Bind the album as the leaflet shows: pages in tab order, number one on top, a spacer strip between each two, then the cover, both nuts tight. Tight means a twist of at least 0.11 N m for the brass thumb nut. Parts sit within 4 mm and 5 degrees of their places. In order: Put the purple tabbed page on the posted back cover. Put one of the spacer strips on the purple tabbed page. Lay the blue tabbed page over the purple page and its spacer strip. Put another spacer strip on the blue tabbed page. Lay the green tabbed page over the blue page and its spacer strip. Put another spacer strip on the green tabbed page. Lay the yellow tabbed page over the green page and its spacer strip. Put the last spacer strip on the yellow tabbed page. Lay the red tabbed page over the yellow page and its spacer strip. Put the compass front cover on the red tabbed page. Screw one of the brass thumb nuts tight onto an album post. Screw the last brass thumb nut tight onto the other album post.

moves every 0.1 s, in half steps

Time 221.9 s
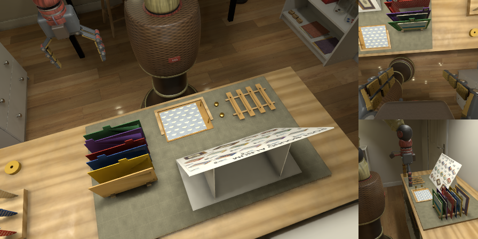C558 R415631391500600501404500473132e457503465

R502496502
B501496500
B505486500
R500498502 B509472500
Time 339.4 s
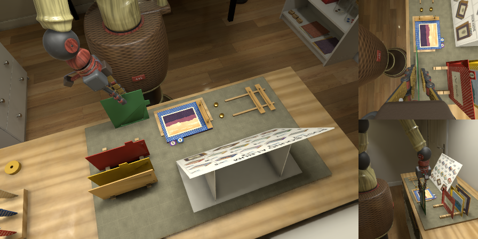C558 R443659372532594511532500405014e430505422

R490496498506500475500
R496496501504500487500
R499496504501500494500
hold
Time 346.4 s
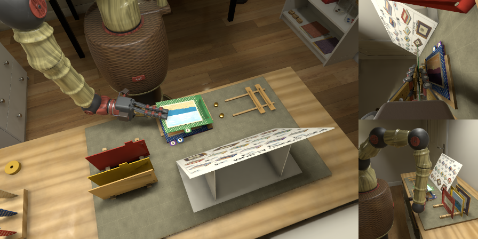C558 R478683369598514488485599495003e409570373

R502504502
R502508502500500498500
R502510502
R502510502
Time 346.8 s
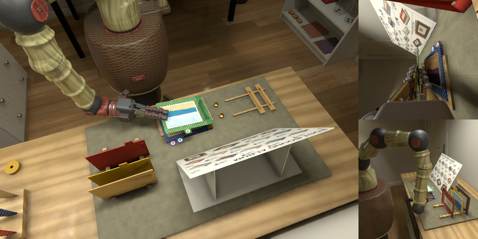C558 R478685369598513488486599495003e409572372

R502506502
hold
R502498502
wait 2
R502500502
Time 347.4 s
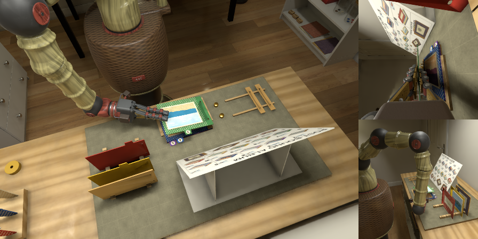C558 R478686369598514488486599495003e409573372

R502504502
R502508502
R502508502
R502508502
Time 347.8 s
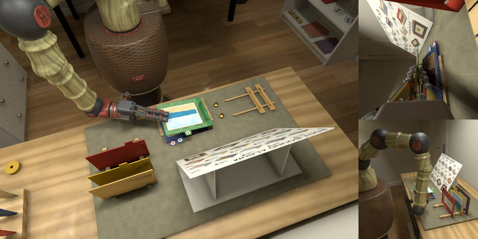C558 R478688369598513488486599495003e409575371

R502508502
R500510502
R500510502
R502510502
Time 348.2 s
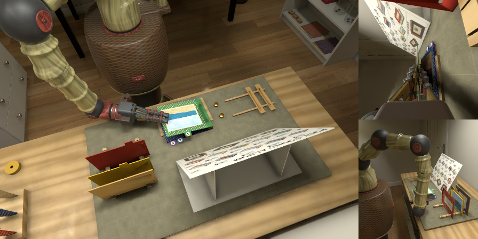C558 R478690369598513488486599495003e409578371

R502508502
R502506502
hold
hold
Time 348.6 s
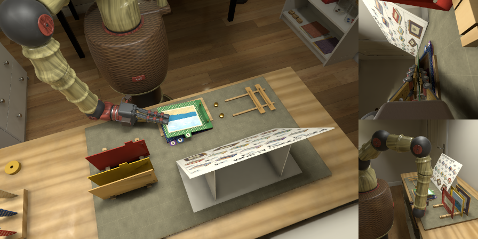C558 R478692368598513488486599495003e409579370

hold
R501496504500500500516
hold
R502498502
hold
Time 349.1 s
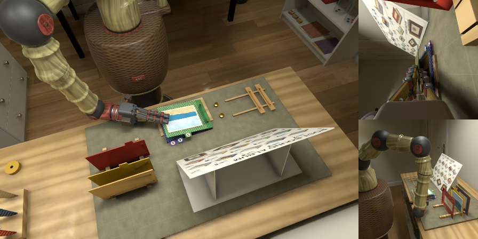C558 R478692369598514488486599495009e409579371

hold
hold
hold
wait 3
R496496501
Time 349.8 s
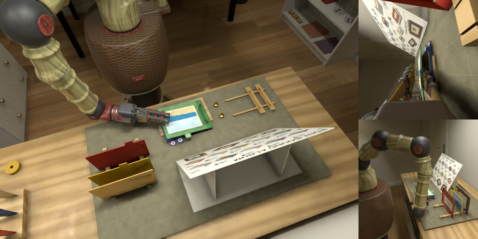C558 R478692369598513488486599495022e409580370

R490496498
R477496492
R465498488
R458496487500500502500
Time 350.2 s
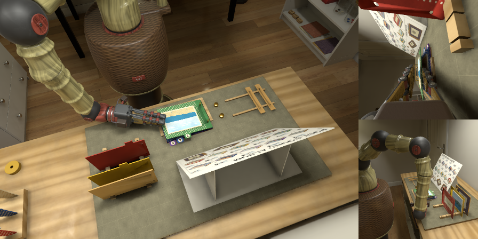C558 R473692367598513488486599495022e405579371

R461494489499498506500
R480486497499496516500
R499478506498494526500
R516470515498492536500
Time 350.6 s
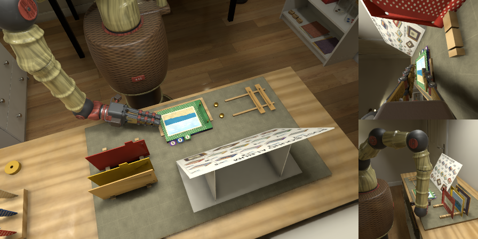C558 R470690366596525491474596494022e403571374

R521468520497492540500
R525468518497492542500
R527472519497490540512
R536480516497490540500
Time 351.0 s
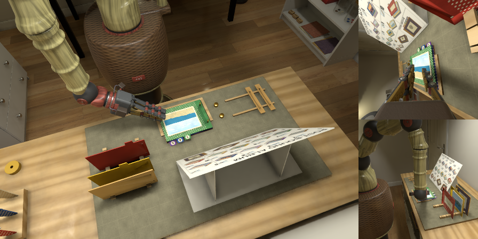C558 R475684370586551495449585490022e415548382

R546488516497490540500
R556496517497490540500
R560500516499490540500
R562502517499492540500
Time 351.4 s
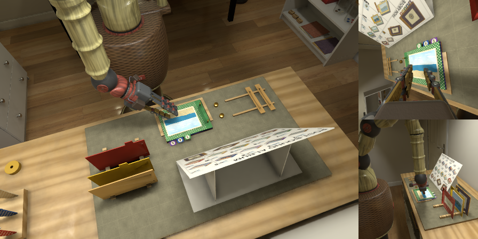C558 R486685373568573499428567485034e435533390

R560500514497492540500
R560500514495492540500
R558500516497490540500
R559500514497490540500
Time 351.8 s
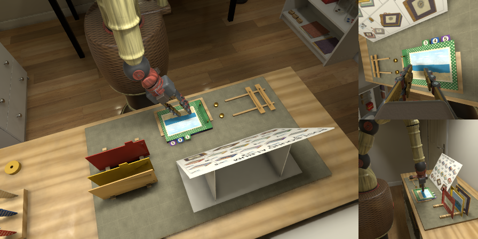C558 R498686376545589501413544479034e456524400

R557500512498492538500
R549500510497494532500
R539500511498494526500
R533498510499496520500
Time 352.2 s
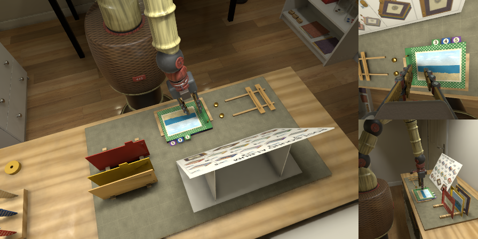C558 R508686378524597501407524473034e472521406

R533498510499496518500
R531500509499496518500
R531500509499496518500
R531498507499496518500
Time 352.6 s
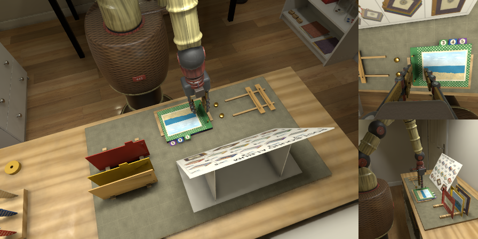C558 R515687379511599501405511471034e481521409

R527498509499496518500
R523498506499496518500
R513498504500498512500
R506498501499500506500
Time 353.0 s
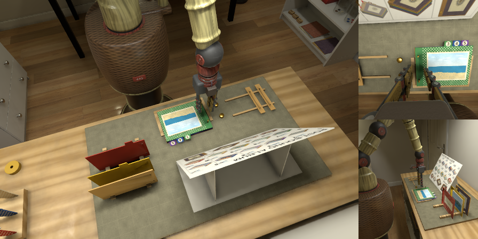C558 R519687380500600500405500468034e488523412

hold
R498496502
hold
hold
hold
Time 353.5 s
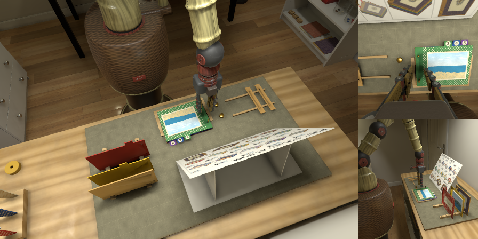C558 R519687380500600500405500469034e489523412

hold
hold
R496496501
hold
R496496501
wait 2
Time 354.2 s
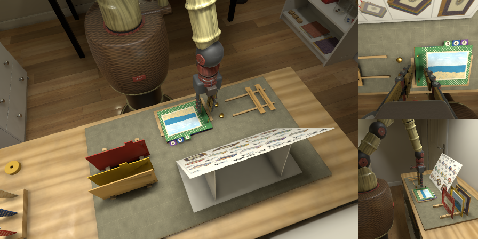C558 R519687380500600500405500469034e489523412

R506498503
R519498507
R548500516
R577500525
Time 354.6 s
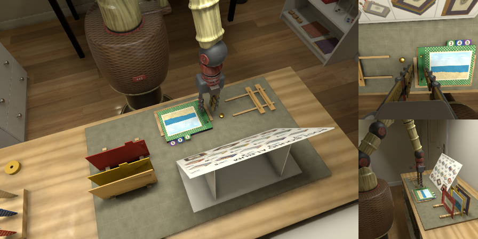C558 R523687381500600500405500469034e491524413

R598502533
R606502536
R607502536
R606500534
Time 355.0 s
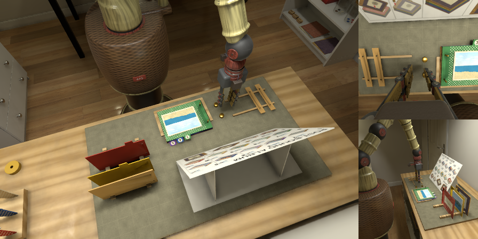C558 R544688388499600500405499469034e502528420

R606500534
R606500534
R602502533
R590502531
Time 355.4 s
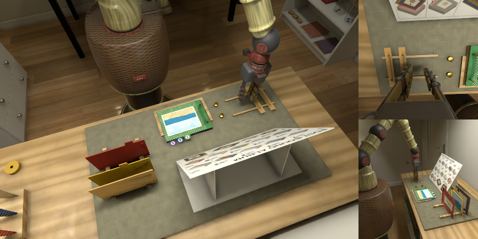C558 R565689394499600500405499469034e512535426

R563500523
R536498512
R512496504
R500496502
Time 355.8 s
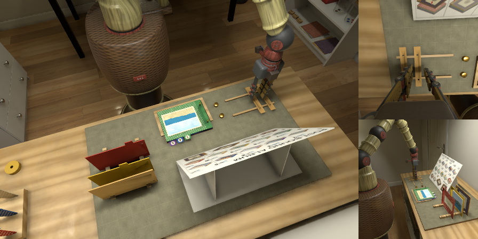C558 R575690397499600500405499469034e517538428

hold
hold
hold
R498504500
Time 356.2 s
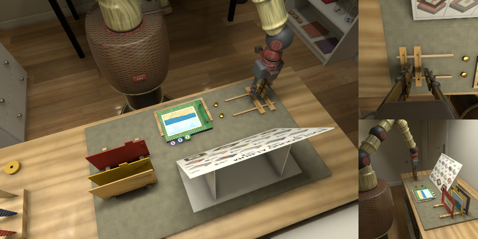C558 R575690398500600500405500469034e517538428

R498514500
R498526500
R498532500
R498528502
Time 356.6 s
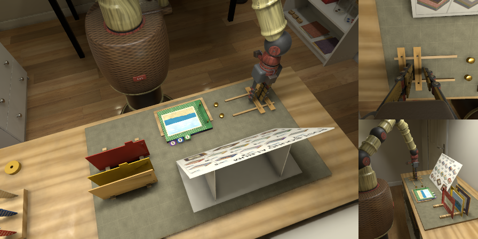C558 R575696397500600500405500469034e519542427

R498518502
hold
hold
hold
R498498502500500500466
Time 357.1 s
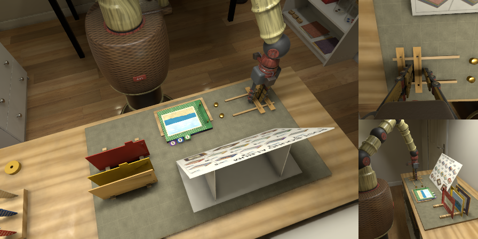C558 R575697397500600500405500469034e520543426

R498498502
hold
hold
hold
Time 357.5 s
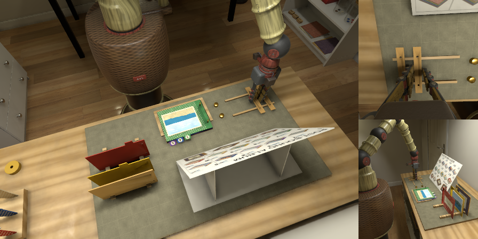C558 R575698397500600500405500469021e520544426

hold
hold
hold
hold
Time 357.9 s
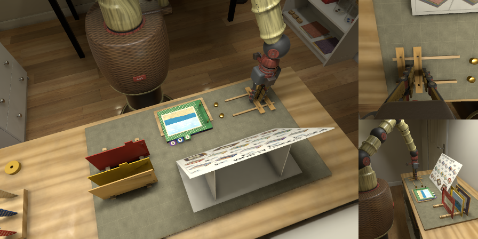C558 R575698397500600500405500469021e520544426

hold
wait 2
R498492502
R494484499
R481468495
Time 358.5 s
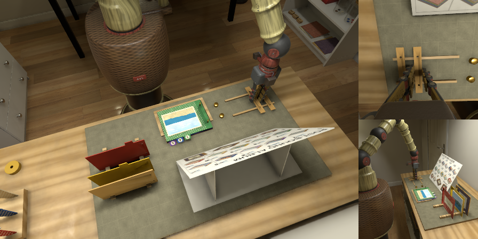C558 R575697397500600500405500469020e519543426

R463454490
R438450483
R415460478
R395478472
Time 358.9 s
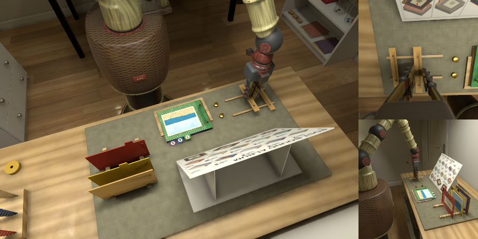C558 R564689394501600500405500469020e511534425

R390492469
R388498467
R390500469
R388498469
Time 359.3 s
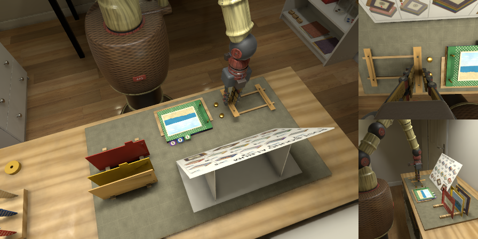C558 R542688387501600500405501469020e501528419

R390498469
R399498473
R417502478
R444502484
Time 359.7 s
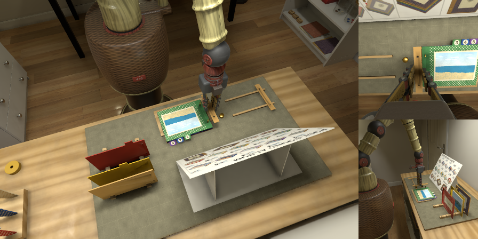C558 R523689382501600500405501469020e491525413

R469504493
R486502498
hold
R496498499
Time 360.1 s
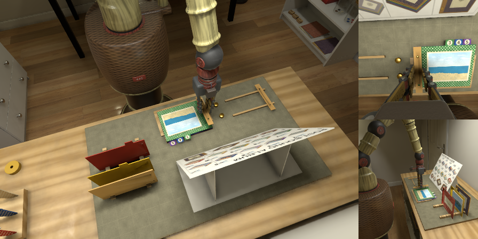C558 R519690380500600500405500469020e490525411

hold
hold
hold
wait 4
R499498504
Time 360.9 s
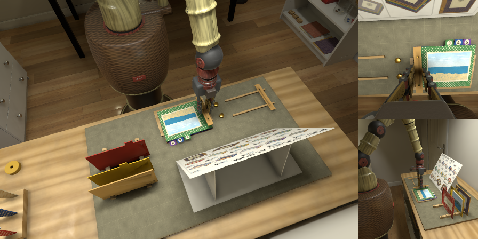C558 R518690380500600500405500469020e490525411

R499500504
R499504504
R498506502
R498506502
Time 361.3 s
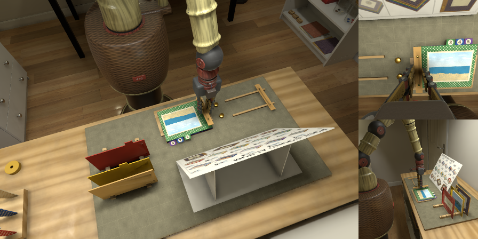C558 R519691381500600500405500469020e491526411

R498506502
R498506502
R498508502
R498508502
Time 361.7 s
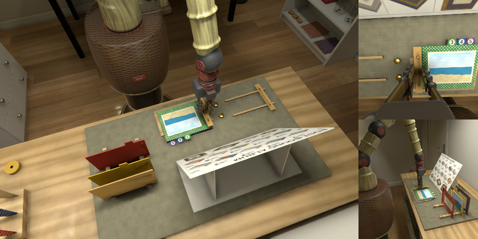C558 R519693381500600500405500469020e491528410

R498508502
R498506502
R498504502
hold
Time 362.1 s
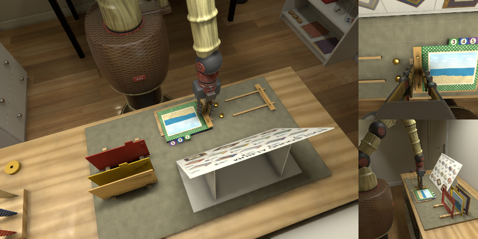C558 R519695381500600500405500469020e492529409

hold
hold
R498498502500500500510
hold
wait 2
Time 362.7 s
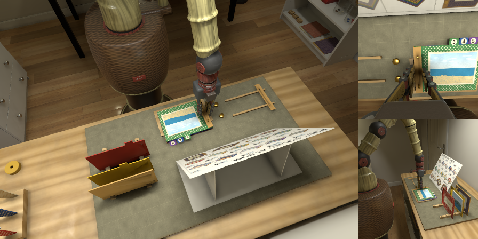C558 R519695381500600500405500469021e492529409

hold
hold
hold
hold
hold
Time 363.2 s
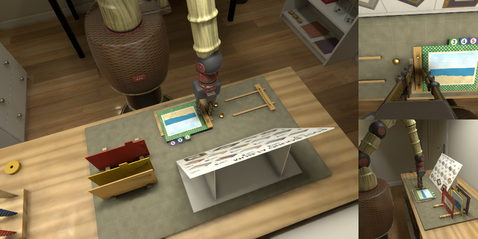C558 R519695381500600500405500469030e492529409

hold
R496488501
R494472499500498500483
R485444491499494496500
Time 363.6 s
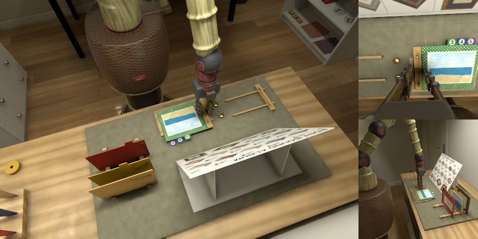C558 R518692380500600500405500468031e491528410

R470422483497486493500
R446414469494476489500
R428418459492468487500
R420422454490464484500
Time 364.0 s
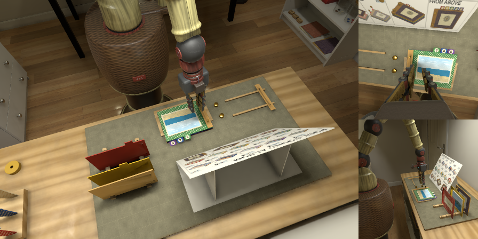C558 R508676374509600497412506452017e477516414

R421422452490462484500
R421424452490462484500
R419424454492462487500
R419424454490462486500
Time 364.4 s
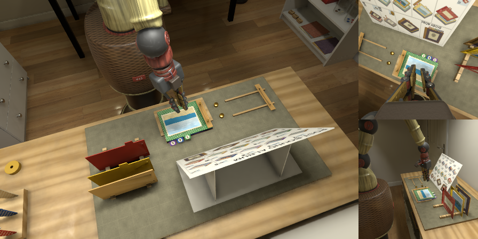C558 R492662364522597495429512431014e458506418

R419424452490462484500
R419426454490460484500
R419430452490460484500
R418444444492462487500
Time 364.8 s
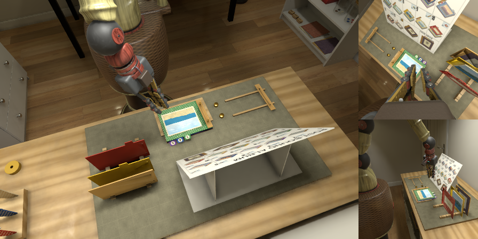C558 R477647355535594496451515414014e443502423

R416462435492466487500
R413482425492466487500
R412494420492468487500
R410498418492468487500
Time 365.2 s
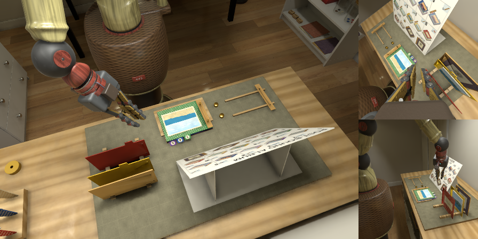C558 R460644339545589501473514405014e433506414

R412498420492468487500
R412498420492470487500
R414498421492470487500
R414500421490470486500
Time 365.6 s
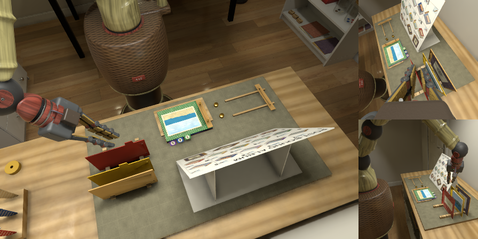C558 R442644322553584508496511401014e422517399

R416506423490468486500
R416522433490468486500
R417536441492468487500
R419548450492470487500
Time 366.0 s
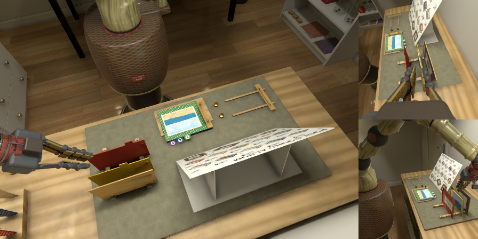C558 R424649308559579516519505402014e410535384

R426550457492474488500
R448538473493480491500
R472520487495488495500
R492504497
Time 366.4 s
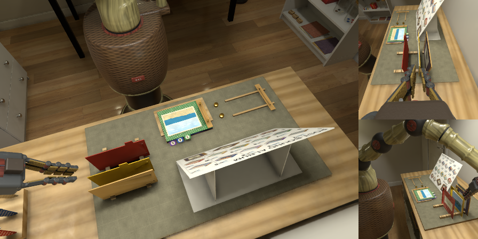C558 R414656303561576521532500405014e402551375

hold
hold
hold
R500500502
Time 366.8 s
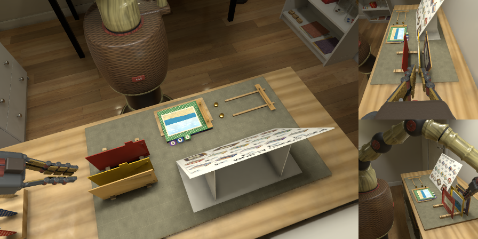C558 R414656303561577520532500405014e402551375

hold
hold
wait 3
R504496503
R506494503
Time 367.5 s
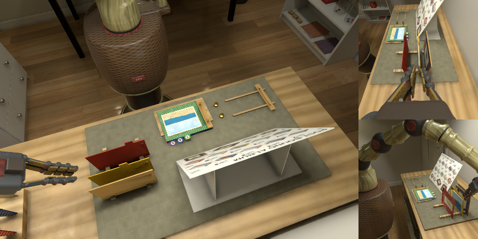C558 R414656303561577520532500405014e402551375

hold
hold
hold
R506500503
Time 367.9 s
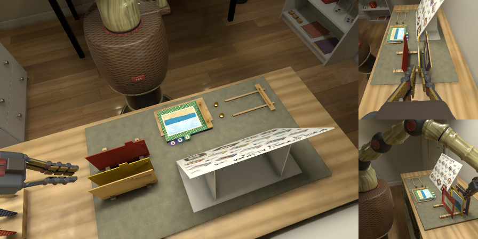C558 R415656303561577520532500405014e402551375

R510504504502500500500
R519512505504500501500
R528518505506500501500
R537530508506500503500
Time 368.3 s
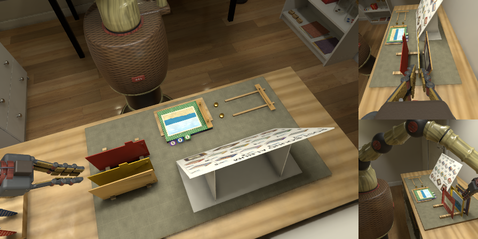C558 R419659303561576523532503405014e404553374

R539536511506500503500
R540542515
R540542517
R534536518
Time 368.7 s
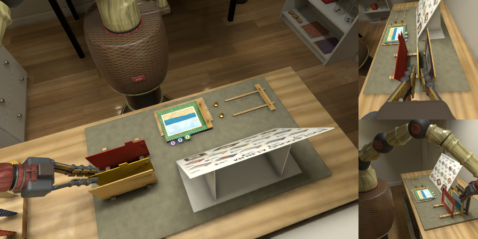C558 R427668305560576525532506405014e408555372

R524526514
R515514509
R511508506
hold
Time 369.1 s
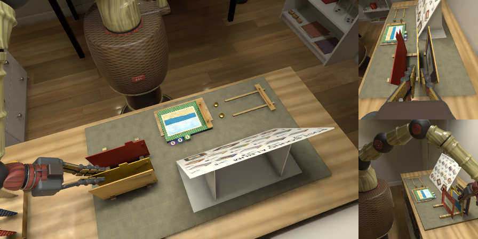C558 R429672307560576524531506405014e409556371

hold
hold
R501496504500500500486
hold
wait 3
